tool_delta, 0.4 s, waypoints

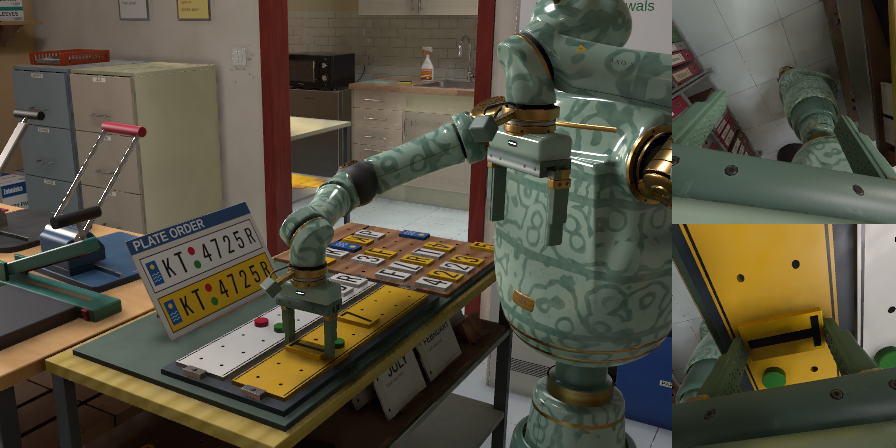R -51 579 1212, 0 100 -1, -84 1 54, 75. L 241 272 926, 0 100 0, -39 0 92, 110. Base. Camera 629, 0 28 96, 100 1 0

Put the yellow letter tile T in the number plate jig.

R500500512500500500490 L500500500500500500500 B500500500
